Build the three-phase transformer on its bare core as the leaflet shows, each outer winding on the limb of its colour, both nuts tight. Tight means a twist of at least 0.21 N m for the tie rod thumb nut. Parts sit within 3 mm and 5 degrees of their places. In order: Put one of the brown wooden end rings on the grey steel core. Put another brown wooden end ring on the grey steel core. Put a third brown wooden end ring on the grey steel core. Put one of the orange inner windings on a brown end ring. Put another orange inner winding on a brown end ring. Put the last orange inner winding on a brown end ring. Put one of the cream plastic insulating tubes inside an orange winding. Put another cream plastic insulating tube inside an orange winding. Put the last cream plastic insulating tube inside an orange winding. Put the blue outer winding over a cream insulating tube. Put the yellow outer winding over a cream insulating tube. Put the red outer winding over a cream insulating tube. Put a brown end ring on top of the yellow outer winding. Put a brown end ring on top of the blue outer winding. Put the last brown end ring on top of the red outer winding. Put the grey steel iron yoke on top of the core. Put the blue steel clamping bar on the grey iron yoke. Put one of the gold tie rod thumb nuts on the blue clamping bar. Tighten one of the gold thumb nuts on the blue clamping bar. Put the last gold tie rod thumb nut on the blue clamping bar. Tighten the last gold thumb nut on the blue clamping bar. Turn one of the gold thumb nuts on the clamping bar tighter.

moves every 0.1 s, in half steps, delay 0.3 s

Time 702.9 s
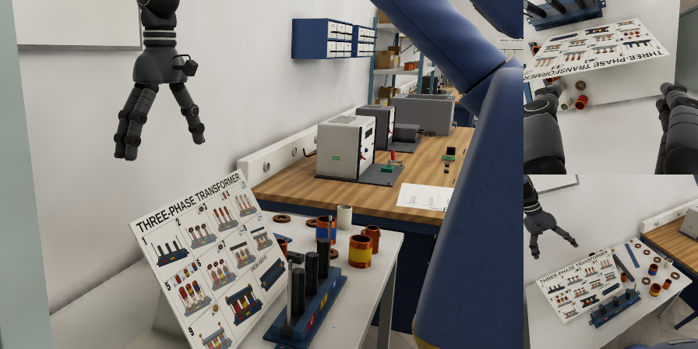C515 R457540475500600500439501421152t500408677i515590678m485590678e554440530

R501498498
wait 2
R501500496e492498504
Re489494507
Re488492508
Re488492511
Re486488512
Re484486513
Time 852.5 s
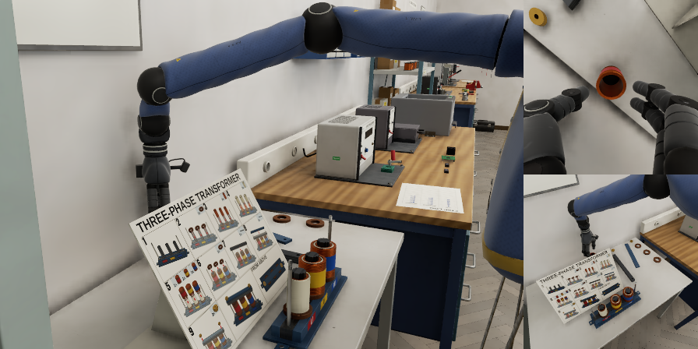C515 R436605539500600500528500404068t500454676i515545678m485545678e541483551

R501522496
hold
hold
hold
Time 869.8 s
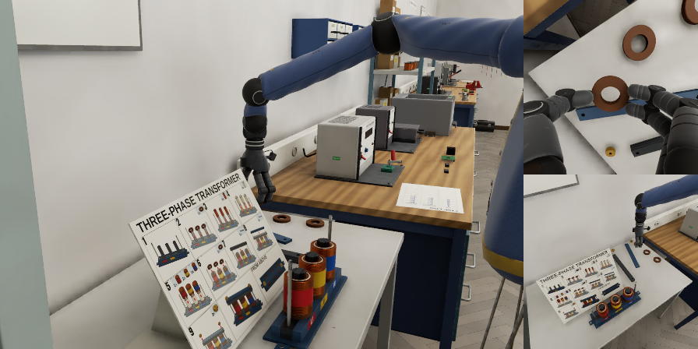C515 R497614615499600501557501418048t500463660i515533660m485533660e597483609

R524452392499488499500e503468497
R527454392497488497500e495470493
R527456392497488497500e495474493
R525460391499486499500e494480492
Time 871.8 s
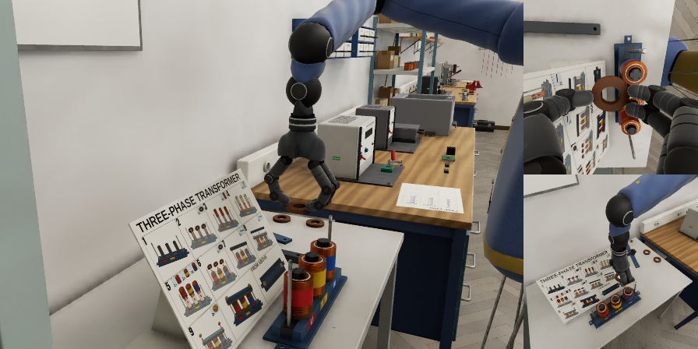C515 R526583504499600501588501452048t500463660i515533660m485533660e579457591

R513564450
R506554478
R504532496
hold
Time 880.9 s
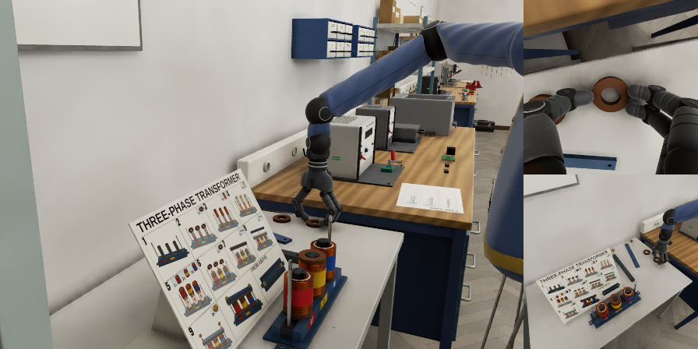C515 R547631610500600500578500437048t500463662i515533660m485534661e639488625

R499452489e504474498
R499428477501498499500e507464498
R497414455501496499500e505458497
R496412429500496500500e497462495
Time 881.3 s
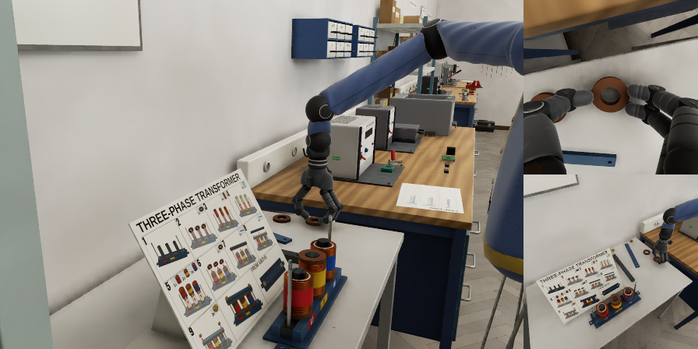C515 R547628609500600500578500437047t500463661i515533660m485533661e639486625

R492420413499494499500e490462493
R490426403499494499500e477464490
R493438397499492499500e468470488
R491442393499492499500e464472486
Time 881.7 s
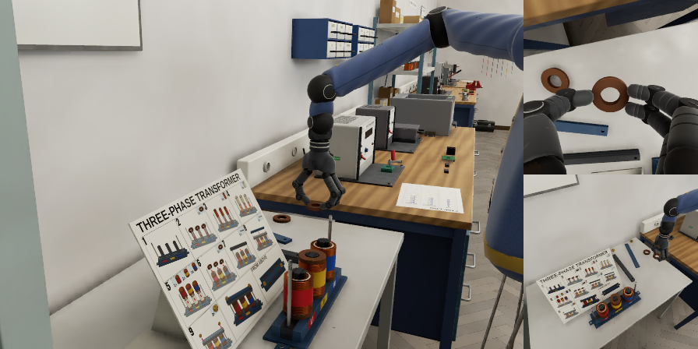C515 R546611599499600501579501439047t500463661i515533660m485533661e640478624

R491448393499492499500e460474485
R491448390499492499500e454474483
R492452389499492499500e448474480
R492458386499492499500e441476476
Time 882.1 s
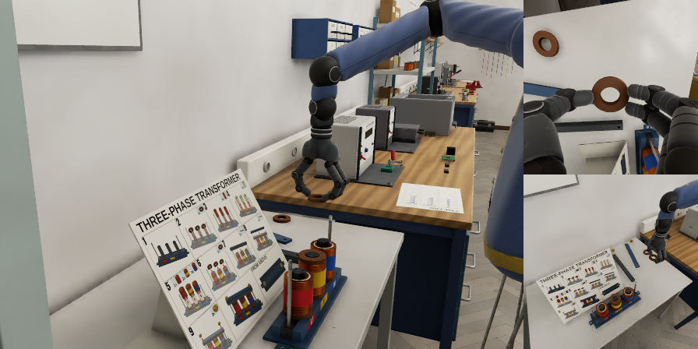C515 R545600581499600501582501443047t500463661i515533660m485533661e635470622

R491460384499492499500e436474472
R491464384499492499500
R491466384499492499500
R492472383499492499500
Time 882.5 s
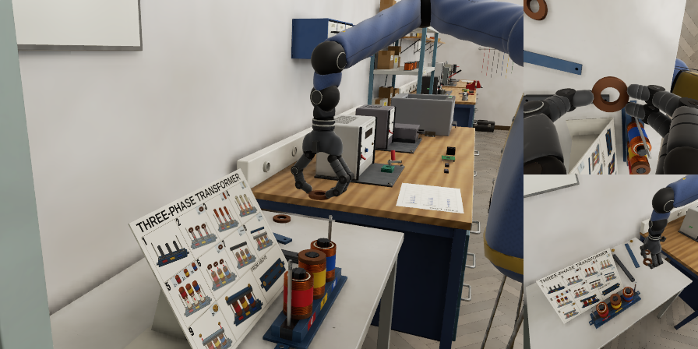C515 R543590555499600501586501448047t500463661i515533660m485533661e623463617

R493476381499492499500e421484459
R493482381499492499500e417484452
R492490383500492500500e413490447
R492506386500492500500e412504445
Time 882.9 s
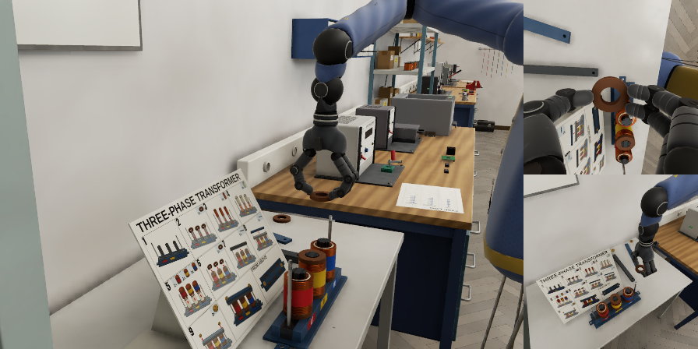C515 R541583532500600501588501453047t500463661i515533660m485533661e607458609

R495540412499494499500e426534460
R496568445497496500500e445556478
R499576475
R502562491
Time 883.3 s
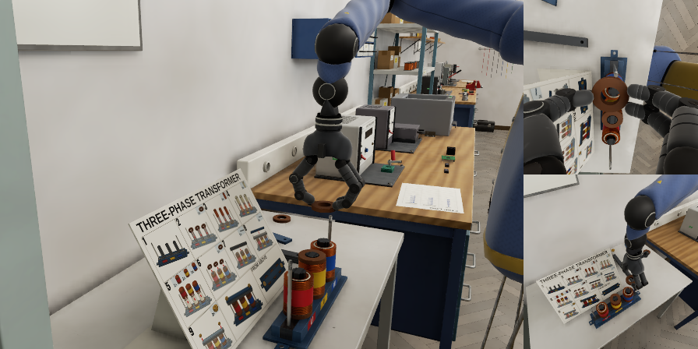C515 R540584508500600501591501459047t500463661i515533660m485533661e587455597

R504532498
R501508499
R500498497
hold
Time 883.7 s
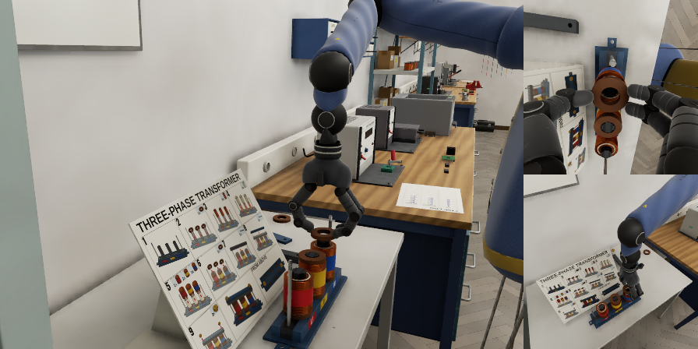C515 R540598504500600500591500459047t500463661i515533660m485533661e578466593

hold
R500500497
R501504499
R501506499t500506498i500495498m500494497
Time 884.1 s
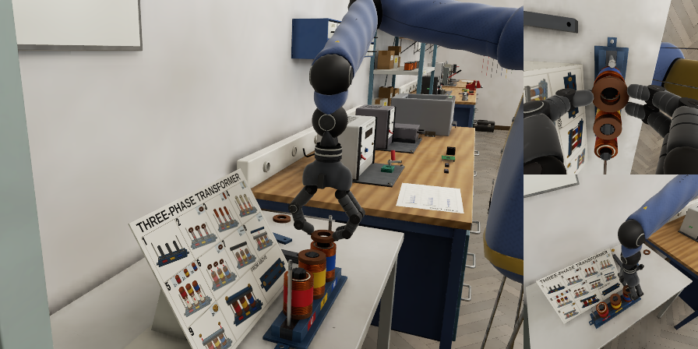C515 R540598504500600500591500460047t500463661i515533660m485533661e578468593

R500506497
R500508497
R500508497
hold
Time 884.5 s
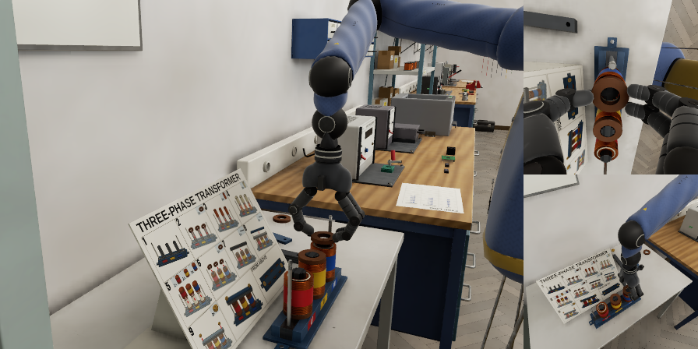C515 R540600504500600500591500459047t500463661i515532660m485533660e578468594

hold
hold
R503502497
R503506497
hold
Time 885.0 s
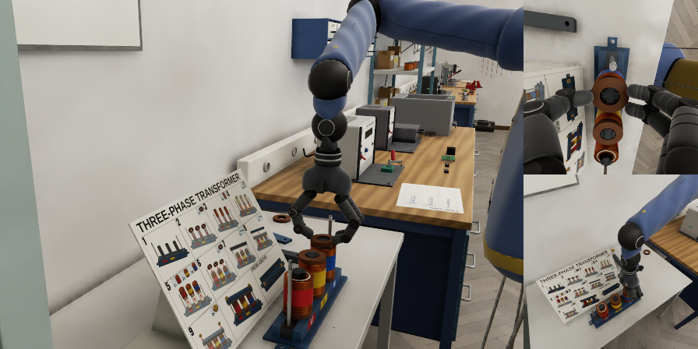C515 R540601504500600500591500459047t500463661i515532660m485533660e577470594

R500500497
hold
hold
Rt500505499i500497499m500496499
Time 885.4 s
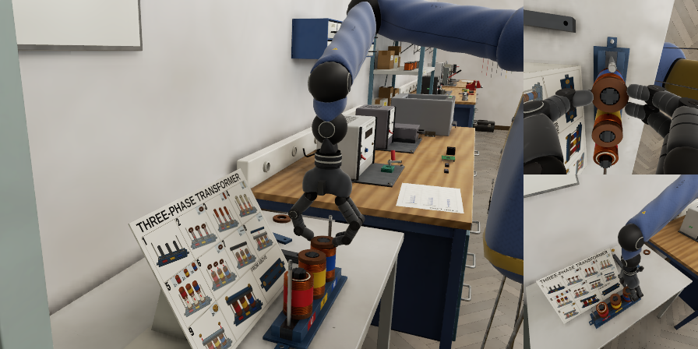C515 R540602504500600500591500459047t500463661i515532660m485533660e577471594

Rt500502500i500499500m500499500
Rt500499501i500501500m500501500
Rt500498502i500502500m500502501
Rt500496506i500504503m500504504
Ri500504504m500504505
hold
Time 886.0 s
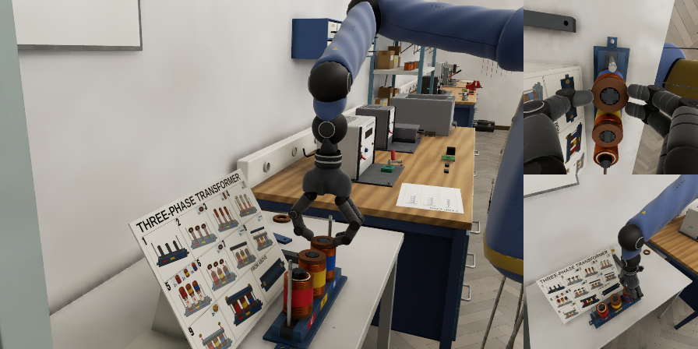C515 R540602504500600500591500459047t500463662i515532660m485533660e577471594

Rt500501500i500503504m500502503
Rt500501498
Rt500502497
Rt500501497
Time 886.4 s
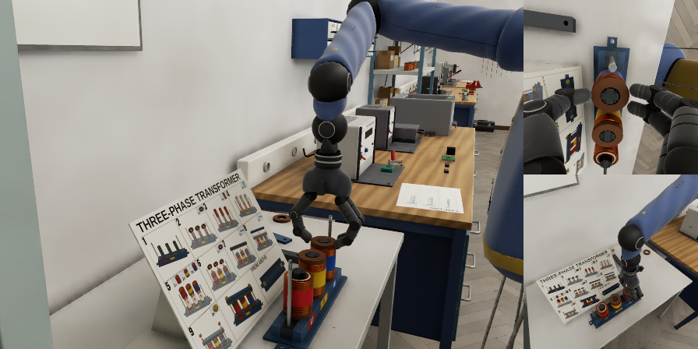C515 R540602504500600500591500459056t500459667i515537663m485537664e577471594

Rt500500499
R501494496t500499500
R501472496t500499501
R503450503
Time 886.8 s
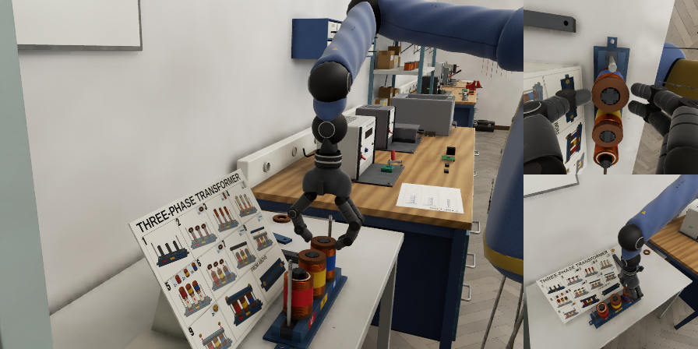C515 R540602504500600500591500459056t500460665i515539667m485539667e577471594

R515450535e553462531
R528464571e584472553
R531484597e600490562
R524500608e601504561
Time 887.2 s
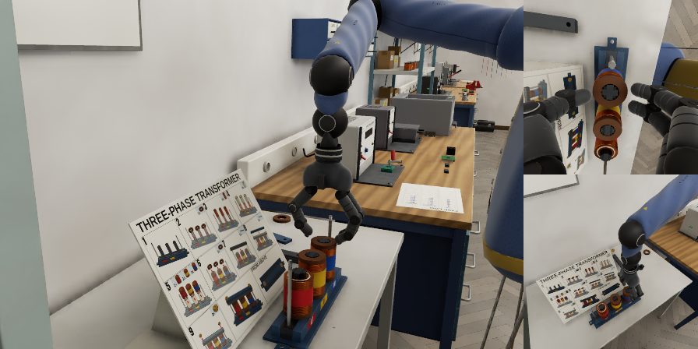C515 R540597504500600500591500459057t500459666i515539667m485539667e579467594

R513512608e595512556
R505514609
R495516608
R486516608
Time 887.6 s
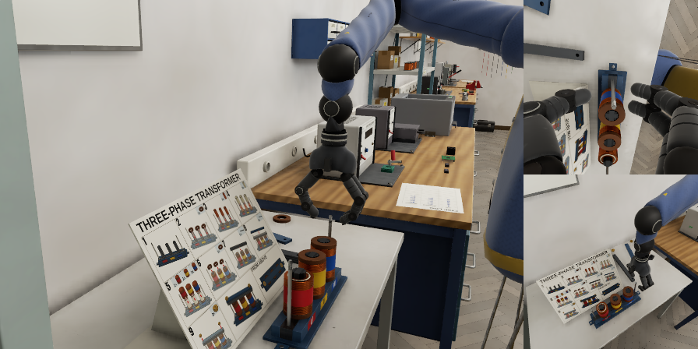C515 R545593523500600500591500460057t500459666i515539667m485539667e598464606

R479518607
R473520605e541516518
R468522605e529514513
R465522603e525514511
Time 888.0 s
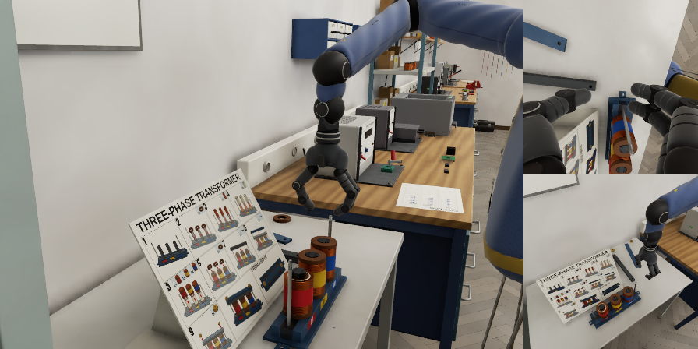C515 R544597546500600499591500460057t500459666i515539667m485539667e615467615

R462522603e515518508
R462522600
R459522600
R459524600
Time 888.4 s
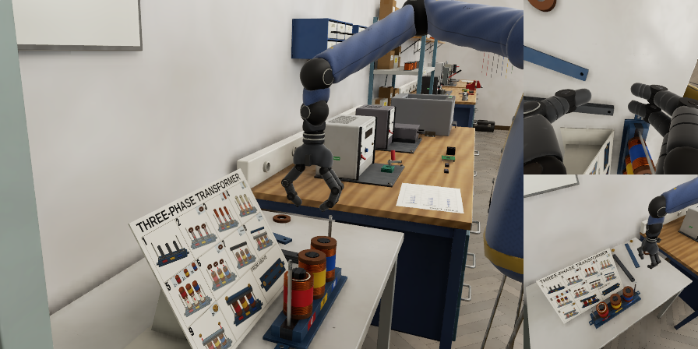C515 R538602569500600499591499460057t500459666i515539667m485539667e622470618

R462526600e487520499
R463528598e481518497
R467528600504498501500
R473528594
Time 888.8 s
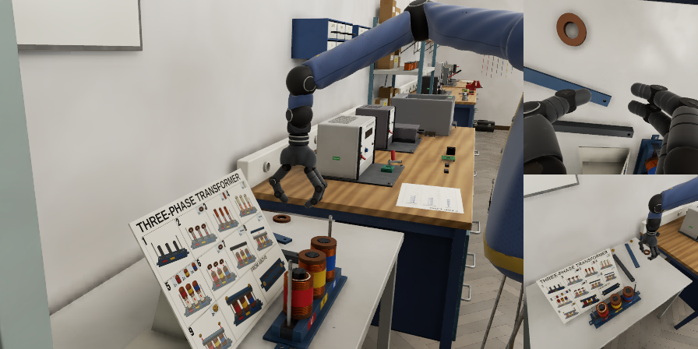C515 R529607590501600499591499459057t500459666i515539667m485539667e622474619

R480526576503500503500
R487524553
R494512524
hold
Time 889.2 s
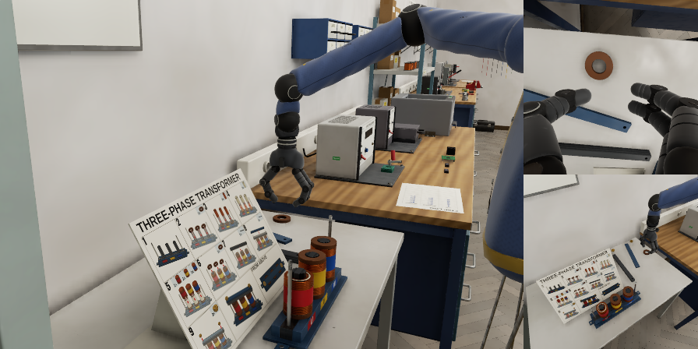C515 R522614611501600499592499460057t500459666i515539667m485539667e618477618

hold
hold
hold
hold
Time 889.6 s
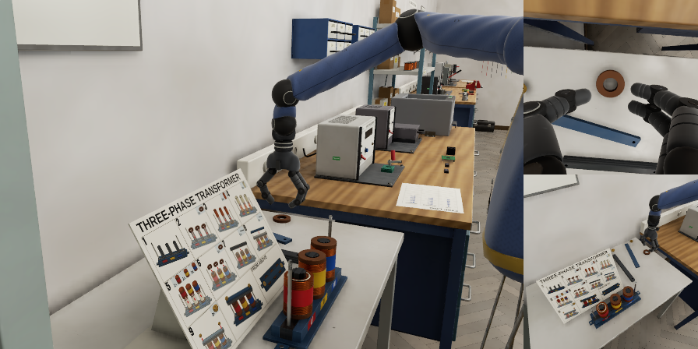C515 R520618619500600500592500460057t500459666i515539667m485539667e617480618

R500506500
R499518501
R499540499
R499556499
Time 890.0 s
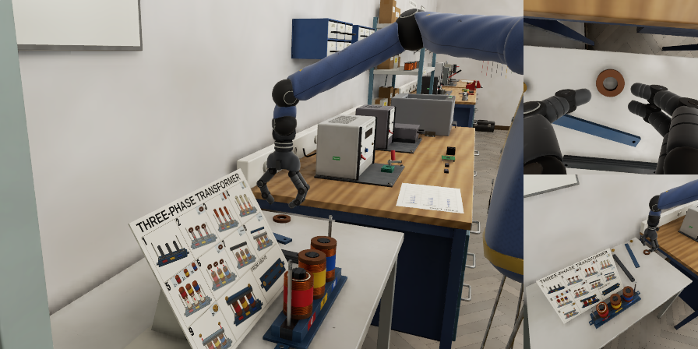C515 R520617619500600500592500460057t500459666i515539667m485539667e617480618

R500552500
R501534499e487520496
R501514496e491512498
Re496506499
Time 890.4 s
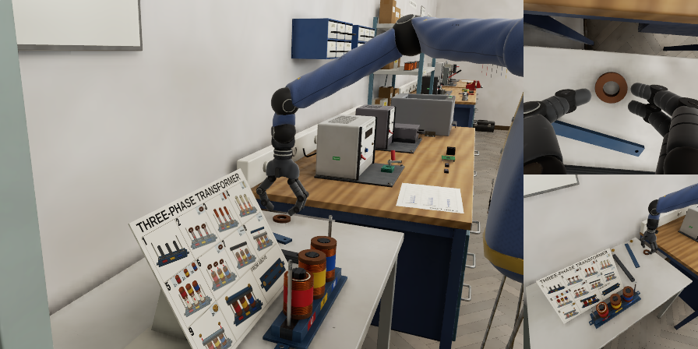C515 R520625619500600500592500460057t500459666i515539667m485539667e615485618

hold
Rt500501500
Rt500503498i500496494m500496494
Rt500506493i500495493m500495493
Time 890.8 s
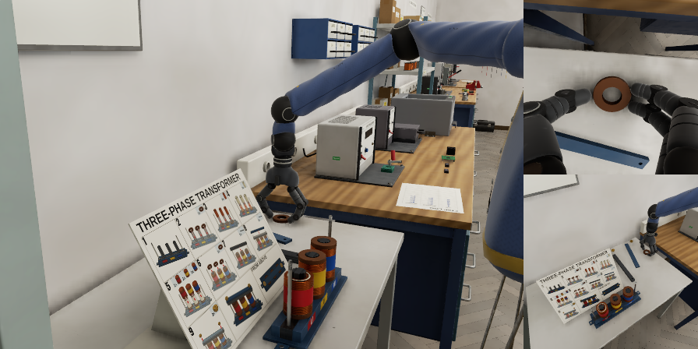C515 R520630619499600500592501460057t500459665i515539667m485539667e614487618

Ri500495495m500495495
Rt500501499i500495498m500501500
Rt500497504i500499500m500499500
Rt500500504m500498499
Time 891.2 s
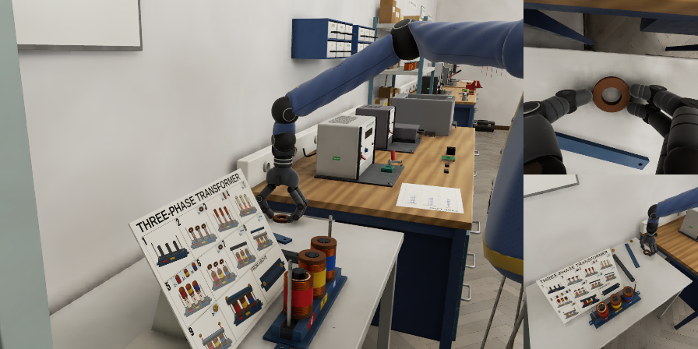C515 R520631619499600500592501460051t500462663i515535662m485535662e614487618

Rt500502502i500499500
Rt500504498i500497499m500496499
R501496499t500505496
R501490499t500505496i500496498m500495498
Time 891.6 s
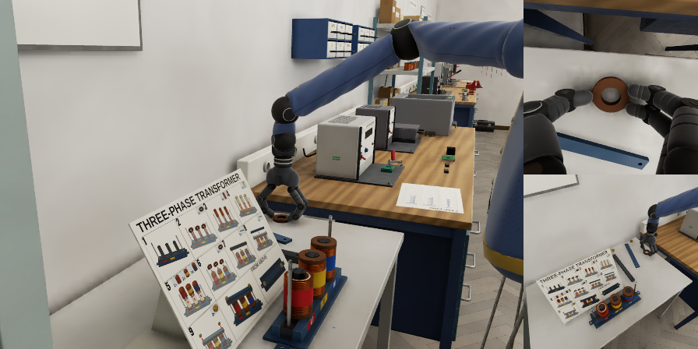C515 R520631619500600500592501460049t500462663i515533661m485534661e614487618

R501478496t500505497i500495498
R502454489m500494498
R504434477t500506498
R510420453
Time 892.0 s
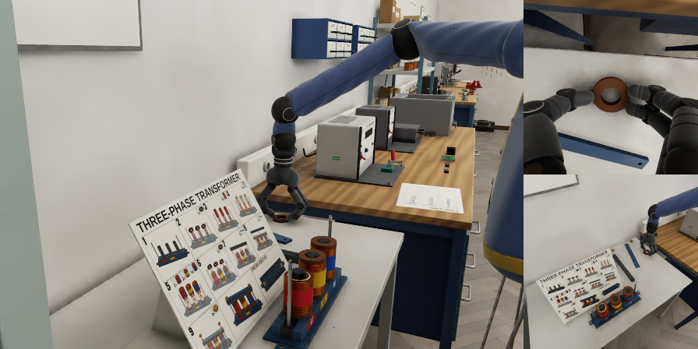C515 R520630619500600500592500460047t500463661i515533660m485534661e614487618

R517422427
R521426411
R522436404e505468497
R520444400e500468494
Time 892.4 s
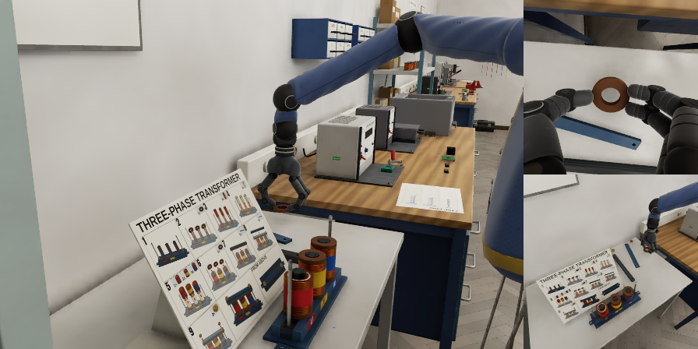C515 R521619615499600500592501460048t500463661i515533660m485533660e618480619

R515448396e491474492
R515452393e487478491
R515454393e482480490
R515458390e478482488
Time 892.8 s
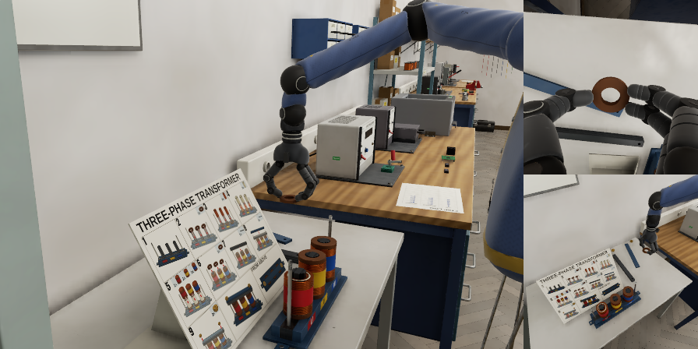C515 R525605596499600501592501460047t500463661i515533660m485533660e621472619

R512460387e472482486
R509462388497500497500e465482482
R506464388e459484480
R505468386e452484476
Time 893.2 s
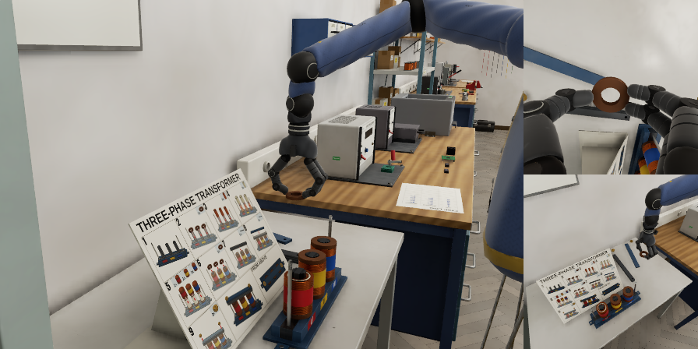C515 R529596574499600501592502460047t500463661i515533660m485533660e619466617

R503468385e447484472
R502472384e442488469
R499474387e437486462
R498476385
